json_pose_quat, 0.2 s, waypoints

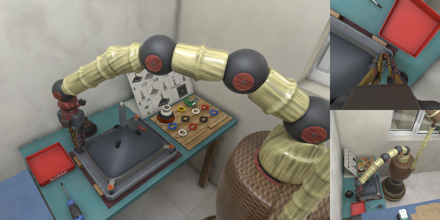R 775 280 71, 0 1 -100, 92 39 1, 15. Base. Camera 81 609 834, 45 -63 -63, -79 -61 5
{"arm": {"position": [0.775, 0.280, 0.071], "rotation": [0.000, -0.550, -0.835, -0.004], "gripper": 0.015}, "base": [0.000, 0.000, 0.000]}

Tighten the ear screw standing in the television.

{"arm": {"position": [0.778, 0.283, 0.071], "rotation": [-0.002, -0.307, -0.952, -0.004]}}
